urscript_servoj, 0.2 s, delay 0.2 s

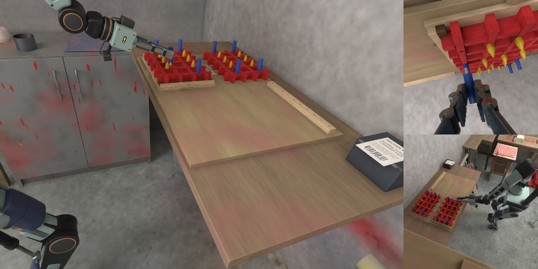R joints -70 38 -23 122 -124 42 -12, 545 331 991, 92 8 -39, -9 100 -1, 15. Torso joints 363. Base. Camera 328 -466 1273, 35 73 -59, 93 -36 10
servoj([-1.2177, 0.6621, -0.3951, 2.1270, -2.1637, 0.7411, -0.2040])
rq_move(228)
set_torso([0.363])
set_base([0.000, 0.000, 0.0000])

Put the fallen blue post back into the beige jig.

servoj([-1.1934, 0.7020, -0.3815, 2.1150, -2.1968, 0.7523, -0.1621])
rq_move(255)
